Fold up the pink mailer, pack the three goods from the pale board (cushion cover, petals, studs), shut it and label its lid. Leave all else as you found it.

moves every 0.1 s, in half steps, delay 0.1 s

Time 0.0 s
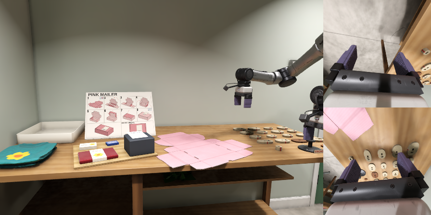C508 R615538539500600500486500599094e692496567 L647558432500600500486500599094e669516353

hold
R500494500 L500494500
R500480500e500482500 L500480500e500482500
R500464500e500464500 L500462500e500464500
R500452500e500452500 L497452500e500452500
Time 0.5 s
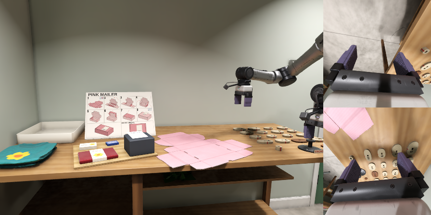C508 R615537539500600500486500599094e691495567 L648557432500600500486500599094e669515353

R500454500e500454500 L500454500e500454500
R500462500e501458499 L500462500e500456500
R500478500e500472497 L500478500e501470501
hold
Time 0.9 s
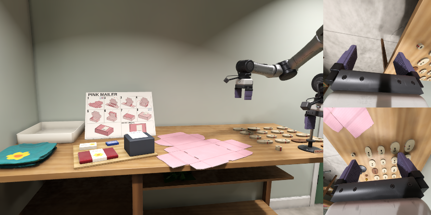C508 R615526539500600500486500599094e691485567 L647547432500600500486500599094e669505353

hold
hold
L500498500
L500498500
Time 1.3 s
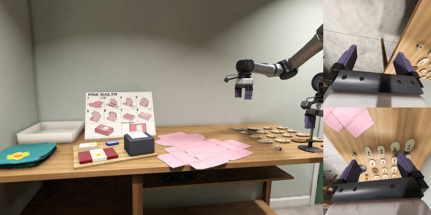C508 R615526539500600500486500599094e692484567 L647547432500600500486500599094e669504353

B501500498
B503500493
B507500487
B511500479
B515500472
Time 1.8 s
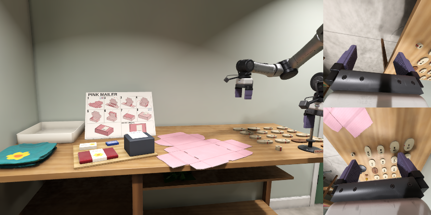C508 R616526540500600500488500599094e693484567 L647546432500600500488500599094e666504354

B519501465
B522502459
B526502453
B530503447
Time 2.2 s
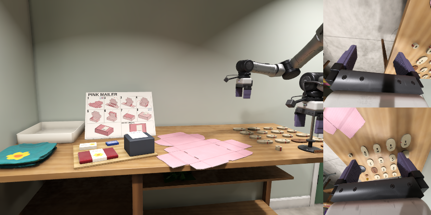C508 R619526549500600500498500600094e698484569 L639546439500600500498500600094e652504358

R499498501 B535505441
B538507436
B542510431
B545513427
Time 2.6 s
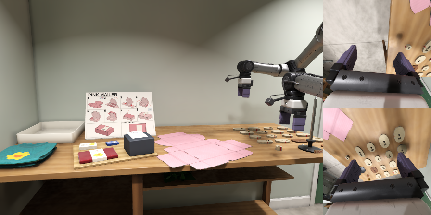C508 R626526562500600500514500599094e707484568 L627546450500600500514500599094e626504368

B548516423
B550520419
B551524417
B551528414
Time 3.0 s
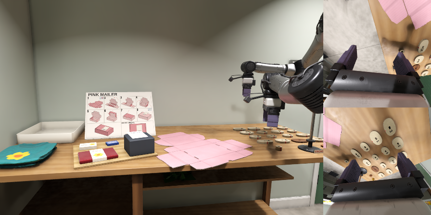C508 R635526573500600500535500594094e716484561 L613546464500600500535500594094e594504384

B551532413
B550536411
B548540411
B546542411
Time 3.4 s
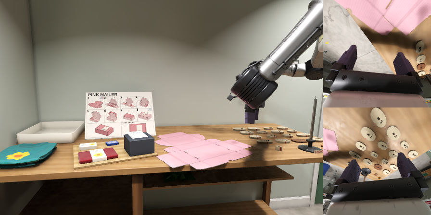C508 R648526576500600500558500582094e724484545 L599546476500600500558500582094e561504404

B543545412
B538547412
B534547414
B530547416
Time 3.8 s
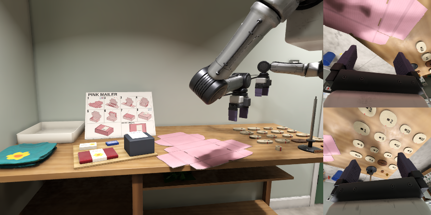C508 R659526572500600500574500567094e726484521 L589546485500600500574500567094e534504425

B525546419
B521544423
B517542427
B514540431
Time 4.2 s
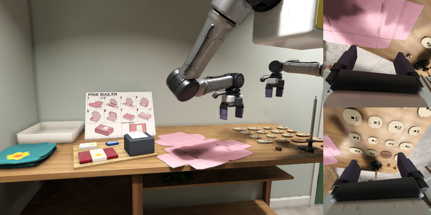C508 R673526556500600500589500545094e725484493 L582546491500600500589500545094e515504445

B511537435
B508533440
B505529445
B503525452
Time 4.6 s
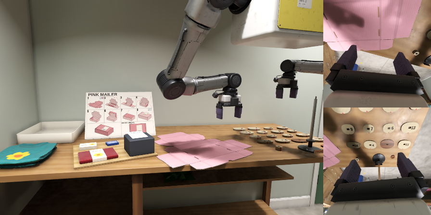C508 R682526540500600500596500527094e721484468 L580546493500600500596500527094e506504461

B502521459
B502518465
B501514471
B500510478
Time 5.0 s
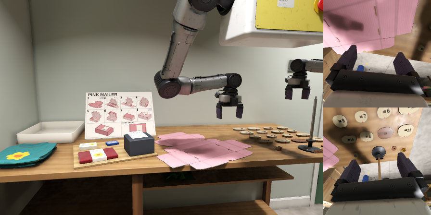C508 R687526527500600500599500515094e717484451 L581546493500600500599500515094e503504470

B500507485
B500504492
hold
hold
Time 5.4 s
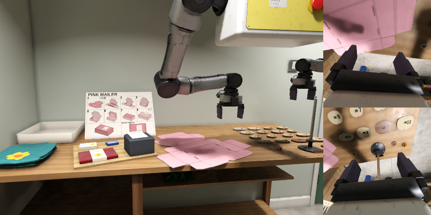C508 R689526522500600500599500510094e715484444 L581546493500600500599500510094e502504474

hold
hold
hold
hold
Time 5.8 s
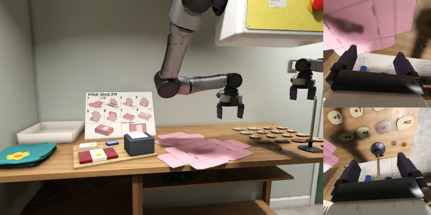C508 R689526522500600500599500510094e715484444 L582546493500600500599500510094e502504474

hold
L499500499
L494504494499504499500
L483510486497510497500e482512475
L473518477497516494500e471520455
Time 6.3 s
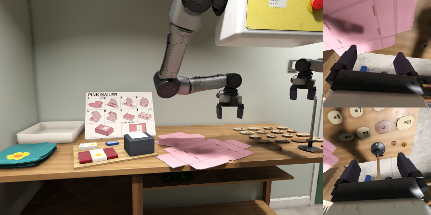C508 R689526522500600500599500510094e715484444 L581547492501600499600499508094e501504473

L461524466496520493500e460524440
L449528457497524492500e449524429
L437530448498530493500e440524412
L425530440500536492500e433518400
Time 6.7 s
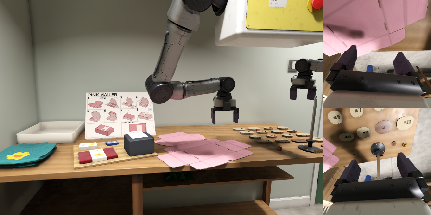C508 R689526522500600500599500510094e715484444 L574551486505600497600495496094e494508462

L418528433501540493500e428510390
L409524430503542494500e428500384
L406518427504546498500e429488383
L403510424506548500500e429474386
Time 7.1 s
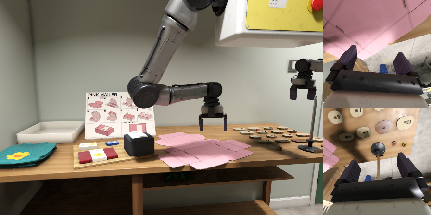C508 R689526522500600500599500510094e715484444 L554557471509599495593490465094e479511440

L408502426507548504500e432464394
L412496430506550506500e437458404
L419490437506548506500e444454416
L428486445506544506500e452452429
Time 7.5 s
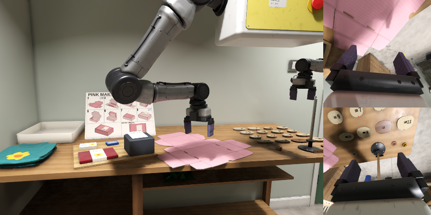C508 R689526521500600500599500510094e715484444 L535557457506600497575494434094e464504418

L440484453504540507500e459454444
L454484464504534507500e468460458
L465488475503526506500e478470471
L478492485500518503500e487480482
